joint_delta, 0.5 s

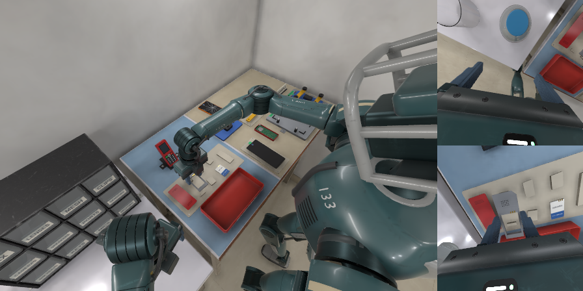R joints 83 11 -87 80 -97 90 -93, 485 6 70, 1 1 -100, -30 -95 -1, 43. L joints 86 65 -66 119 -82 109 -125, 378 283 199, -1 1 -100, 1 -100 -1, 110. Torso joints 417. Base. Camera 233 295 715, 29 -56 -78, -89 -45 0

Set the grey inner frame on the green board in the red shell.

R521722531726539541493498 B500500500
